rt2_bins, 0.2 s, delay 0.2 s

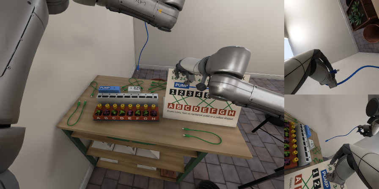R 616 -94 285, 42 -4 -91, 64 73 26, 17, tips 15 27 134, 16 74 135, 7 47 81, -11 43 71. L 825 86 503, 53 78 -34, -83 56 0, 0, tips 18 -40 121, 19 -61 123, 7 -48 67, -11 -46 60. Base. Head 10 42. Camera 139 13 600, 73 12 -67, 17 -99 0

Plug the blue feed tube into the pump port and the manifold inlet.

0 139 164 127 116 113 144 213 128 128 128 128 128 128 128 128 128 128 128 128 128 128 128 128 128 128 255 128 128 128 128 128 128 128 128 128 128 128 128 128 128 128 128 128
